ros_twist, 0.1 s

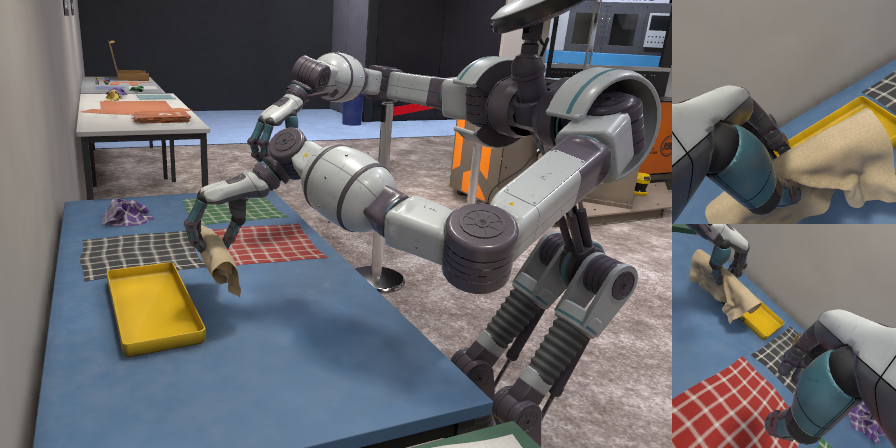R 626 -352 1094, 9 4 -100, 94 34 10, 49, tips 21 23 154, 30 93 155, 6 93 155. L 857 -27 996, 26 0 -96, -96 -3 -26, 29, tips 22 -30 154, 30 -79 155, 6 -81 155. Base. Camera 1045 1103 1433, -36 -87 -33, -93 37 4

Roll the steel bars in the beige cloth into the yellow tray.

right_twist: {linear: {x: 0.000, y: 0.000, z: 0.000}, angular: {x: 0.00, y: 0.00, z: 0.00}}
right_gripper: {position: 0.049}
right_thumb: {thumb_x: 0.000, thumb_y: 0.000, thumb_z: 0.000}
right_index: {index_x: 0.000, index_y: 0.000, index_z: 0.000}
right_middle: {middle_x: 0.000, middle_y: 0.000, middle_z: 0.000}
left_twist: {linear: {x: 0.120, y: -0.016, z: -0.004}, angular: {x: -0.03, y: -0.17, z: 0.02}}
left_gripper: {position: 0.014}
left_thumb: {thumb_x: 0.000, thumb_y: 0.000, thumb_z: 0.000}
left_index: {index_x: 0.000, index_y: 0.000, index_z: 0.000}
left_middle: {middle_x: 0.000, middle_y: 0.000, middle_z: 0.000}
cmd_vel: {linear: {x: 0.000, y: 0.000}, angular: {z: 0.00}}
